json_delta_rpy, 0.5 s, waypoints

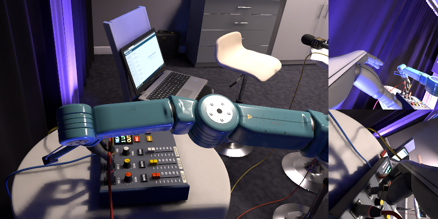R 573 -468 1007, -41 1 -91, -12 -99 4, 3, tips 9 35 122, 15 61 127, 7 45 62. L 407 75 1128, 0 -99 -13, -91 6 -40, 96, tips 15 12 123, 21 -106 124, 4 -106 125. Camera 688 124 1533, -34 -77 -54, -93 36 8

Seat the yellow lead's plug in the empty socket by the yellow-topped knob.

{"right": {"position": {"x": 5.0, "y": 3.8, "z": -5.4}, "rotation": {"roll": -2.5, "pitch": 0.6, "yaw": 1.6}, "grip": 0.00, "thumb": {"thumb_x": 8.0, "thumb_y": 18.0, "thumb_z": -6.0}, "index": {"index_x": 5.1, "index_y": -29.0, "index_z": -12.0}, "middle": {"middle_x": 0.0, "middle_y": 0.0, "middle_z": -0.2}}, "left": {"position": {"x": 0.9, "y": 0.0, "z": -0.2}}}
